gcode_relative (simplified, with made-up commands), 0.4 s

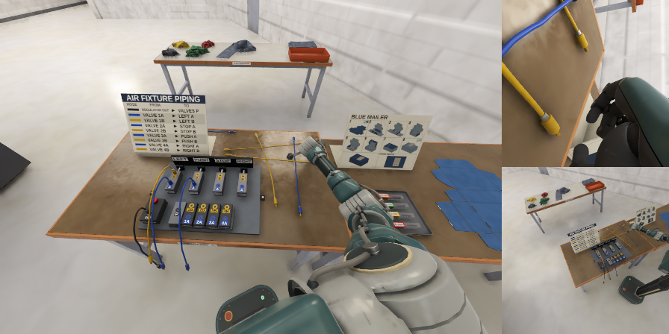R 539 -597 908, -29 -53 -80, 88 -47 0, 15, tips 17 26 107, 17 68 108, 6 43 74, -9 40 66, -21 39 59. Base. Head -23 50. Camera 125 -35 1561, 58 -24 -77, -39 -92 0

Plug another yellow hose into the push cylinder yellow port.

G91 G1 X5.1 Y3.6 Z-8.3 A-5.2 B1.8 C0.9 S15.1
